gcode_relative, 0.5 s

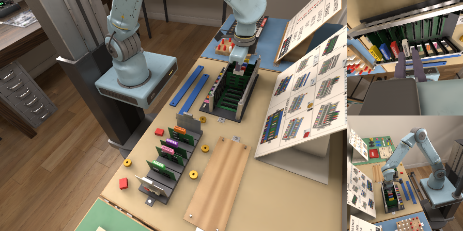R 525 66 127, 0 1 -100, -1 -100 -1, 14. Base. Camera 629 -546 567, -37 53 -76, 88 46 -11

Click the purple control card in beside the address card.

G91 G1 X-23.3 Y-97.4 Z8.8
